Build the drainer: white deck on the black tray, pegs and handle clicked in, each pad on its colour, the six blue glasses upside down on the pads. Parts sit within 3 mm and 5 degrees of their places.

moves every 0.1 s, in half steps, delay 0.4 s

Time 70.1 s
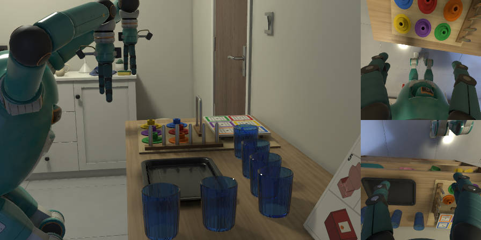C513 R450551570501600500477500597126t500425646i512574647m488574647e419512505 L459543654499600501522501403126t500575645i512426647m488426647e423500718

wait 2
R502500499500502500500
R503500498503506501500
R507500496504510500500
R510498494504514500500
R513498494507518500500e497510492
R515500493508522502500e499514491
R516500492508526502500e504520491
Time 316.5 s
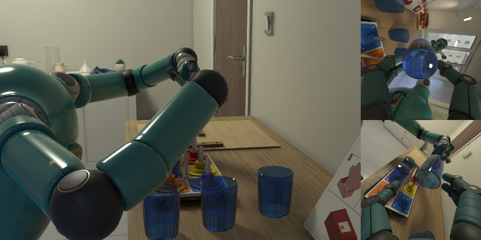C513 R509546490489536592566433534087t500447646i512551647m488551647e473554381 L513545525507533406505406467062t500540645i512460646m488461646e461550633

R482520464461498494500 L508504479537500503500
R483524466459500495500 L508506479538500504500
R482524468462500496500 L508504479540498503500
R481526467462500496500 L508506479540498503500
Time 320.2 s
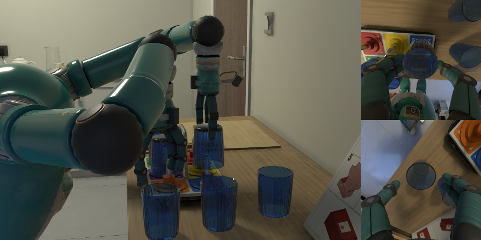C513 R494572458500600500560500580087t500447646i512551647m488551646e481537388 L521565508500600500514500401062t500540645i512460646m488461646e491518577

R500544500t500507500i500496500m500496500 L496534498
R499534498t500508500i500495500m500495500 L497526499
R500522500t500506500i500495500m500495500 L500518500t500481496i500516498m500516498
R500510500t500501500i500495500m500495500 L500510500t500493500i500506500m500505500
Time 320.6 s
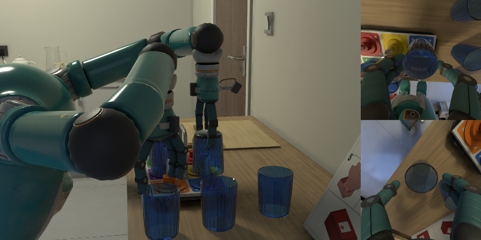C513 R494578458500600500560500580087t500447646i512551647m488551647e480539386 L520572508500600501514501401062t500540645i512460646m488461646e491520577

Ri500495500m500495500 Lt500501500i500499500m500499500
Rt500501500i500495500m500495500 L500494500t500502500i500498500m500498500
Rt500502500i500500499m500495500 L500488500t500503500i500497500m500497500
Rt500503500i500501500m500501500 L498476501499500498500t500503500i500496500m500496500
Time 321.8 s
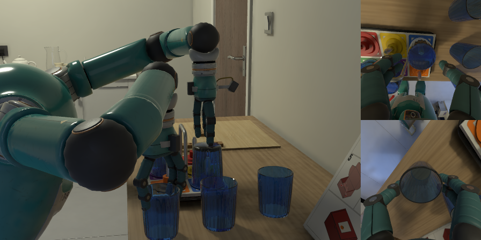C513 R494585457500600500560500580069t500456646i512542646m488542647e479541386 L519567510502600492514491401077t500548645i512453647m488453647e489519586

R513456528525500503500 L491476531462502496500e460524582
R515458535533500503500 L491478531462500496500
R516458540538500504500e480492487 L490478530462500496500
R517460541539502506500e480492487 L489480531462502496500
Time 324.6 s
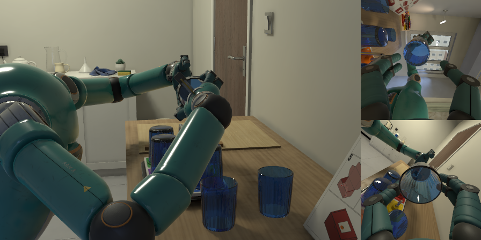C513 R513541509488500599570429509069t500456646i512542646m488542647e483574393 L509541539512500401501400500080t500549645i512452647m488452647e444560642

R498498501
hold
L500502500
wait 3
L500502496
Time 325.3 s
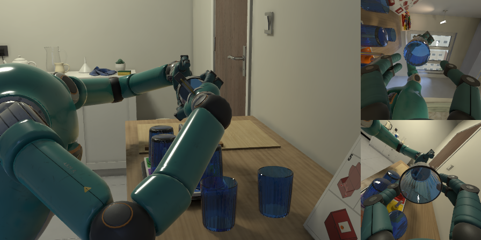C513 R512541509488500599570429509069t500456646i512542646m488542647e483573393 L509541539512500401501400500080t500549645i512452647m488452647e444560642

L504506491497502499500
L507508481494504499500
L509510473494506499500
L508508464496504500500
L506504461497502499500t500495500i500504500m500504500e528506485
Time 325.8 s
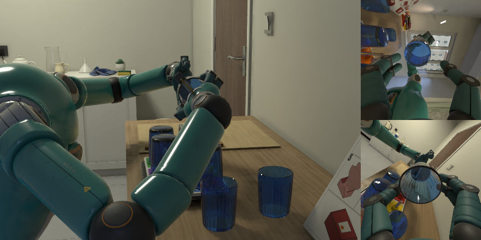C513 R512541509488500599570429509069t500456646i512542646m488542647e483573393 L509542538511499401501400501080t500549645i512452647m488452647e445561641

L501502468t500494500i500505500m500505500
L502500480i500505500m500505500
L501500490i500505500m500505500
Lt500496500i500505500m500505500
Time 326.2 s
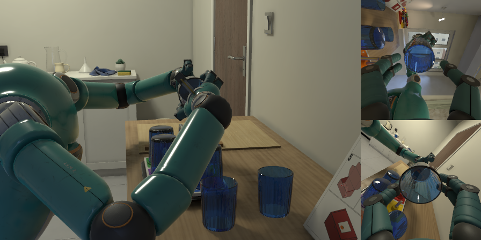C513 R513541509488500599570429509069t500456646i512542646m488542647e483573393 L511543531508496400500400504078t500548645i512453647m488453647e452565637

Lt500496500i500505500m500505500
Lt500495500i500501500m500505500
Li500504500m500504500
Lt500486498i500511499m500511499
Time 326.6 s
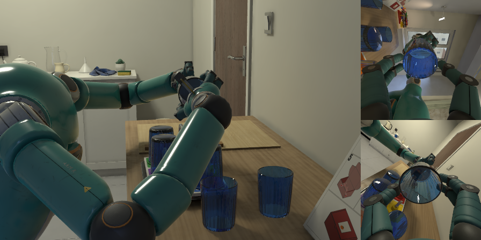C513 R513541509488500599570429509069t500456646i512542646m488542647e483573393 L511543528508496400500400504067t500543645i512458647m488459647e453565636

Lt500477495i500519497m500518497
Lt500475495i500520497m500519497
Lt500474494i500521496m500521496
hold
Rt500520497i500485498m500484498
R500502500t500507500i500495500m500495500
Rt500499500i500501500m500501500
Rt500498500i500502500m500502500
R499500498t500497500i500503500m500503500
R500500493t500497500i500504500m500504500 L499498503
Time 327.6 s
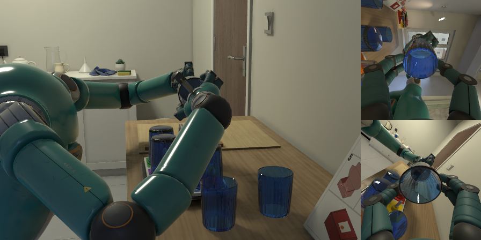C513 R513542509488500599570429509069t500455645i512542647m488542647e483573393 L511543528508496400500400504062t500540645i512460646m488461647e453565636

R502498485t500493500i500508500m500508500
R502498473497500499500t500495500i500506500 L500498507503500501500
R503500463494500499500t500497500m500504500 L501500509506500501500
R505504459487500499500 L501498509513500501500
R508508460479500497500e486454474 L503498508520500502500
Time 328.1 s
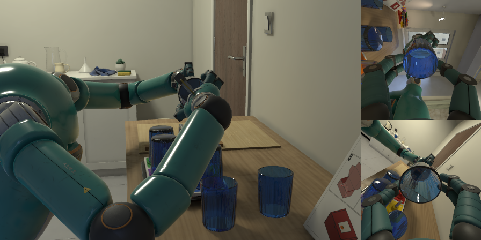C513 R513542508488500599570429508078t500451646i512546647m488546647e483574393 L511543529508496400500400504062t500540645i512460646m488461647e453565637

R508510464470500498500 L504494507528500503500
R508514467465498496500 L507494503534500505500
R508516471462498496500 L508494502538498504500
R509520473462500496500 L508496502538498504500
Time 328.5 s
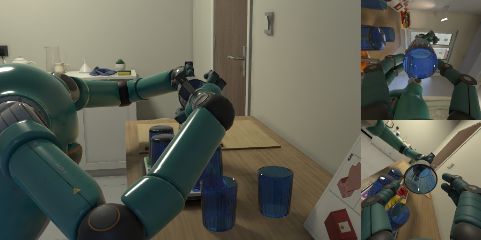C513 R514542501488507599569429513086t500447646i512551647m488551647e479569388 L511544530508503400501400497062t500540645i512460646m488461647e453559638

R509520473461500494500 L508494502538498504500
R508520471461500494500 L508496502538500504500
R509520473459500495500 L507496500538500504500
R509522473460500497500 L507496500538498504500
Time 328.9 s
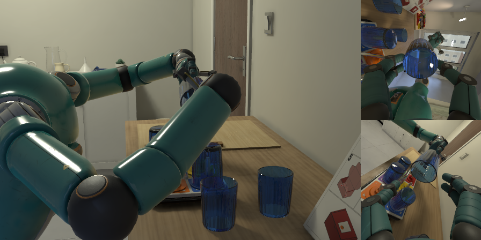C513 R515546494488533594567433532087t500447646i512551647m488551647e479556385 L513543531508529405504404471062t500540645i512460646m488461647e456545637

R507522474462500496500 L509494499538498504500
R507524474462500496500 L509494499538498504500
R507524474461498494500 L506496498538500504500
R507524474461498494500 L506498498537500503500
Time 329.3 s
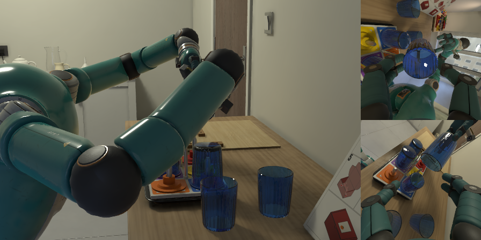C513 R518551487490559580564442550087t500447646i512551647m488551647e482548387 L514544532507555417507417445062t500540645i512460646m488461647e462535631

R508526476462500496500 L508496497537498503500e529454453
R508528476462500496500 L508496497538498504500
R507528474459500495500e521480522 L506498498540498503500
R507530474459500495500 L508500497540498503500
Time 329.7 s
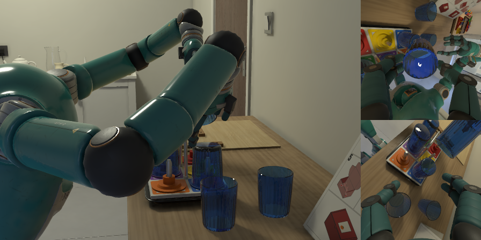C513 R519557481493579560562456565087t500447646i512551647m488551647e486543391 L516543532505577436510436424062t500540645i512460646m488461647e470527622

R508530476462498496500 L508504497537498503500
R508532476462498496500 L508512497537500503500
R508528479466500495500e517486523 L508526497535500504500e512486466
R504524481471500495500e510478515 L506544498533498503500e520492457
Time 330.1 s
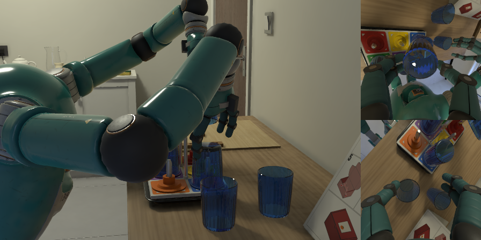C513 R521563475496594535561475575087t500447646i512551647m488551647e490540396 L518544532503592461512461409062t500540645i512460646m488461647e477517611

R503518486479500497500e504478510 L503560498527498502500
R502514492486500500500e504490507 L501572497520500502500
Re502496503 L497564499510500501500
R500502500 L494552499
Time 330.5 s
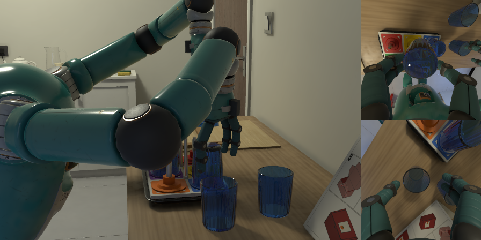C513 R523569469499600509560493579087t500447646i512551647m488551647e494537401 L519548533501599487514487402062t500540645i512460646m488461647e481513600

L496534500
L497516499500500500500
hold
L499500498
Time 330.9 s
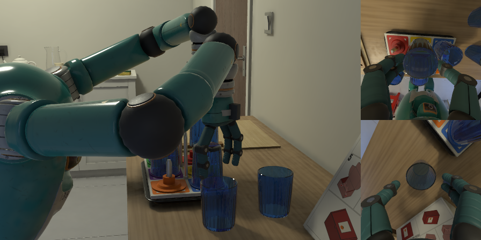C513 R524572467500600500560500580087t500447646i512551647m488551647e494536402 L519562533500600500514500401062t500540645i512460646m488461647e484518598

hold
hold
hold
hold
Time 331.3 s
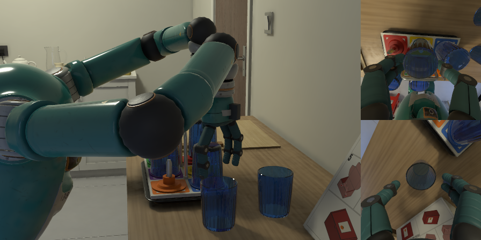C513 R524572467500600500560500580087t500447646i512551647m488551647e494536402 L518566533500600500514500401062t500540645i512460646m488461647e484519599

hold
L500496500
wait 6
L497510499
L494524499
L493534500
L496534500
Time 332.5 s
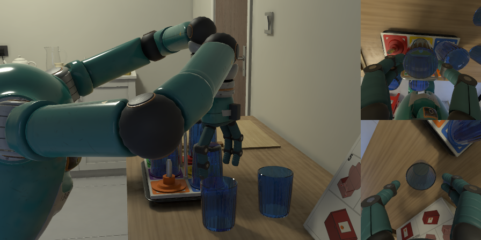C513 R524572467500600500560500580087t500447646i512551647m488551647e494536402 L518566533500600500514500401062t500540645i512460646m488461647e484519599

L496522500
hold
hold
hold
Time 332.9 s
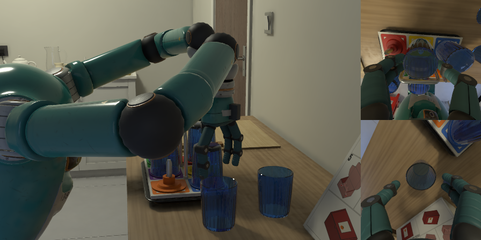C513 R524572467500600500560500580087t500447646i512551647m488551647e494536402 L517571532500600500514500401062t500540645i512460646m488461647e485522600

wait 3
R502504499 L500500500
R501512497 L500502500
R501524497 L499508498
R501536497 L499510498
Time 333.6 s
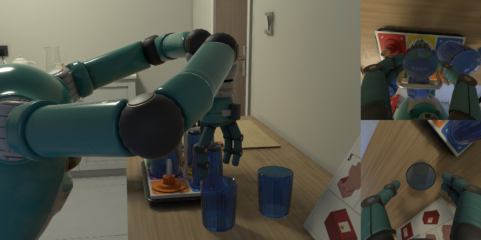C513 R524572467500600500560500580087t500447646i512551647m488551647e494536402 L517573532500600500514500401062t500540645i512460646m488461647e485523600

R501544497 L497512499502500499500
R501544497t500507500i500496500m500496500 L497512499t500481497i500516498m500516498
R502534499t500508500i500495500m500495500 L499510498t500493500i500506500m500505500
R500522500t500506500i500495500m500495500 L500506500t500501500i500499500m500499500
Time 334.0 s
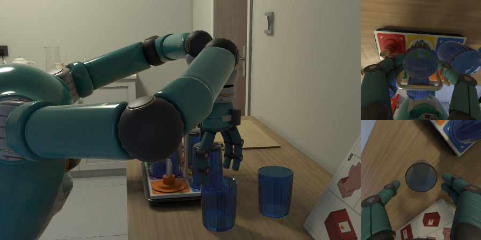C513 R524577467500600500560500580087t500447646i512551647m488551647e494538401 L517575532500600500514500401062t500540645i512460646m488461647e485523600

Rt500501500i500495500m500495500 Lt500502500i500498500m500498500
R500504500i500495500m500495500 L500498500t500503500i500497500m500497500
Rt500501500i500499500m500495500 L500488500t500503500i500496500m500496500
Rt500502500i500501500m500495500 L500476500499500498500t500505500i500495500m500495500
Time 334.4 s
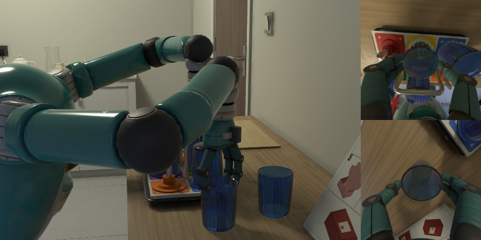C513 R524584467500600500560500580076t500454646i512547647m488547647e493541400 L517577532500600500514500401064t500541646i512459647m488460647e485524600

Rt500499500m500501500 L498462501494498499500t500504500i500497500
Rt500508500i500493500m500493500 L497454502490496499500t500504500i500497500m500496500
R500498500t500518498i500485499m500486499 L496450505483492499500t500503500i500497500
Rt500525495i500479497m500480497 L495452508476488499500e474488538
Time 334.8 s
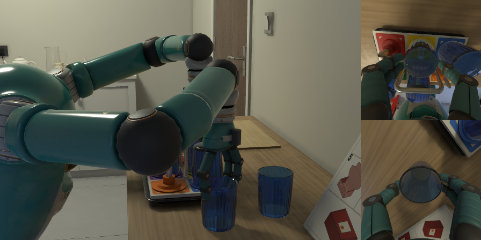C513 R524584467500600500560500580073t500454646i512545647m488543647e493541400 L517574532501600500514500401072t500545645i512455647m488456647e485523600

R500490500t500524496 L495458508468484499500e466496552
R500482500t500526495i500478497m500478497 L494464509467484500500
R499468506504500500500 L492470510465484501500
R499456510510500501500 L494476509463484502500
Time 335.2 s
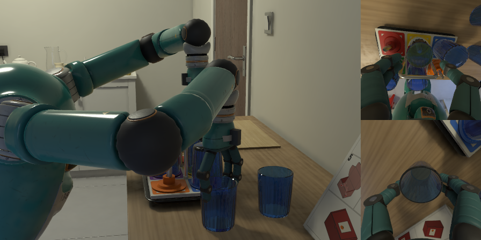C513 R524584467500600500560500580069t500456646i512543647m488542647e493541400 L516564533502599488520488403080t500549645i512452647m488452647e481520606

R496446517517500501500 L494482509464484504500
R492440521525500503500e489482490 L494484509464486504500
R491436527533500503500e483480485 L494484509464486504500
R491434531538500504500 L494484509464486506500
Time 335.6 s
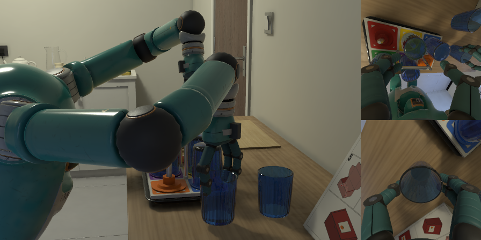C513 R524578468500600504560497580069t500456645i512543647m488542647e493539400 L515557534505593463532464412080t500550645i512452647m488452647e474523617

R492438533539500506500 L494486509464488506500
R492442533539502506500 L494486509464488506500
R490452532538502504500 L494488509465488508500
R490458532538500504500 L493486507463490509500
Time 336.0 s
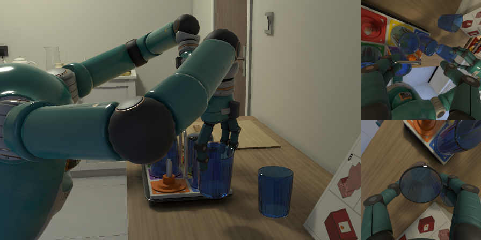C513 R522567473498597522560484578069t500456645i512543647m488542647e491536398 L514554535507582443541446426080t500550645i512452647m488452647e467526625

R491468534539500506500 L493486507463490509500
R492474533541500505500 L493486507464492511500
R490478532540500503500 L494486506464492511500e464518522
R490482532538502504500 L494488506463492512500e465516520
